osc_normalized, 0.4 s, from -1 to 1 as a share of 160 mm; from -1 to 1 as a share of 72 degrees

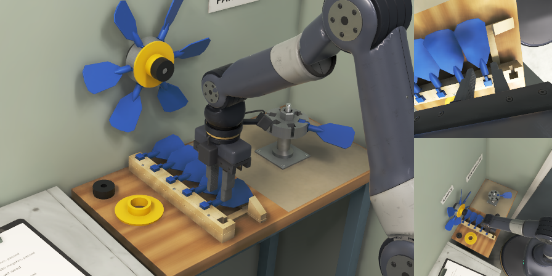R 492 -59 61, 0 -1 -100, -99 17 0, 30. Base. Camera -160 814 831, 53 -67 -52, -76 -64 5

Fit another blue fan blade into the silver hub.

[0.002, 0.004, -0.024, 0.000, 0.000, 0.000, 0.46, 0.000, 0.000, 0.000]
